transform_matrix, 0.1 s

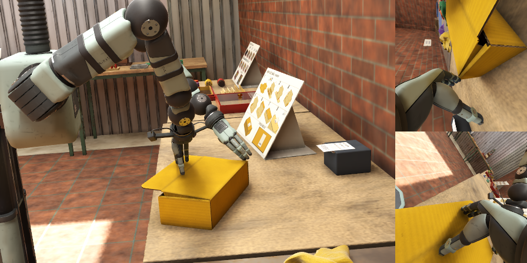R 396 -17 102, 3 1 -100, 3 100 1, 81, tips 13 -10 103, 18 89 104, 4 89 106, -11 90 102. L 590 82 84, 57 0 -82, -4 100 -3, 81, tips 13 11 103, 12 -84 105, 3 -90 105, -11 -90 103. Base. Camera 261 -1328 537, 14 96 -25, 98 -16 -7
right matrix: -0.999 0.034 0.032 0.396 0.034 0.999 0.006 -0.017 -0.032 0.007 -0.999 0.102; gripper: 0.081; thumb: 0.013 -0.010 0.103; index: 0.018 0.089 0.104; middle: 0.004 0.089 0.106; ring: -0.011 0.090 0.102
left matrix: -0.822 -0.039 0.568 0.590 -0.047 0.999 0.001 0.082 -0.568 -0.026 -0.823 0.084; gripper: 0.081; thumb: 0.013 0.011 0.103; index: 0.012 -0.084 0.105; middle: 0.003 -0.090 0.105; ring: -0.011 -0.090 0.103
base: 0.000 0.000 0.000

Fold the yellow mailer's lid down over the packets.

right matrix: -0.999 0.035 0.032 0.397 0.035 0.999 0.004 -0.018 -0.032 0.005 -0.999 0.101; thumb: 0.013 -0.010 0.104; middle: 0.003 0.091 0.105; ring: -0.011 0.091 0.101
left matrix: -0.815 -0.030 0.579 0.577 -0.034 0.999 0.004 0.071 -0.579 -0.016 -0.815 0.073; index: 0.020 -0.087 0.105; middle: 0.003 -0.089 0.105
